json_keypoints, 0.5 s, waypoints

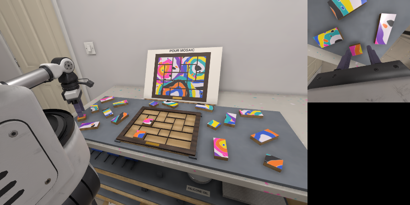R 605 370 59, -1 -1 -100, -77 -64 1, 48. Base. Camera 194 -193 389, 81 35 -47, 35 -93 -9
{"arm": {"points": [606.2, 371.6, 179.2, 631.7, 392.1, 58.7, 578.9, 348.5, 59.6]}, "base": [0.0, 0.0, 0.000]}

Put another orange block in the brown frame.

{"arm": {"points": [610.1, 385.4, 171.8, 635.0, 407.6, 51.6, 583.5, 362.6, 52.1]}, "base": [-0.1, 0.0, 0.000]}
